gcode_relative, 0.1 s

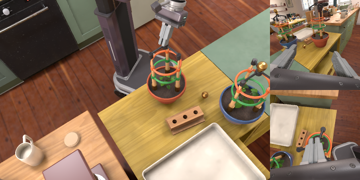R 362 -380 1181, -8 -49 -87, -98 19 -2, 4. L 326 62 1042, 17 -97 -18, -94 -11 -32, 94. Base. Camera 623 -911 1876, -33 39 -86, 88 46 -12

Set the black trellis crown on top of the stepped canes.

T1 G91 G1 X0.3 Y0.5 Z-2.0 A0.0 B0.0 C0.0 S0.5
